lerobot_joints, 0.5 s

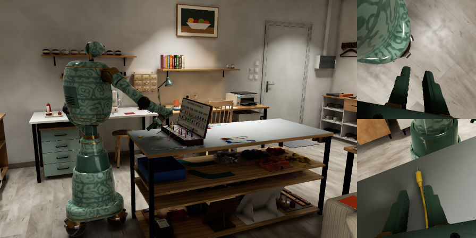R joints 24 50 -34 69 146 -142 99, 281 -377 869, -61 49 -62, 64 77 -1, 23. L joints -13 10 -16 59 27 -60 27, 105 260 554, -19 0 -98, -1 100 0, 20. Torso joints 419. Base. Camera -1311 -1936 1404, 77 60 -20, 62 -79 1
{"right_j1.pos": 24.0, "right_j2.pos": 50.0, "right_j3.pos": -34.1, "right_j4.pos": 68.5, "right_j5.pos": 146.2, "right_j6.pos": -142.2, "right_j7.pos": 99.1, "right_grip.pos": 21, "left_j1.pos": -12.8, "left_j2.pos": 10.4, "left_j3.pos": -15.8, "left_j4.pos": 59.1, "left_j5.pos": 27.0, "left_j6.pos": -60.0, "left_j7.pos": 26.6, "left_grip.pos": 18, "t1.pos": 419.3, "forward.pos": 0.0, "left.pos": 0.0, "turn_left.pos": 0.0}

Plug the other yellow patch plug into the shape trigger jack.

{"right_j1.pos": 15.1, "right_j2.pos": 47.9, "right_j3.pos": -30.1, "right_j4.pos": 75.1, "right_j5.pos": 137.5, "right_j6.pos": -133.9, "right_j7.pos": 96.4, "right_grip.pos": 21, "left_j1.pos": -12.8, "left_j2.pos": 10.4, "left_j3.pos": -15.8, "left_j4.pos": 59.0, "left_j5.pos": 27.0, "left_j6.pos": -60.0, "left_j7.pos": 26.6, "left_grip.pos": 18, "t1.pos": 419.3, "forward.pos": 0.0, "left.pos": 0.0, "turn_left.pos": 0.0}
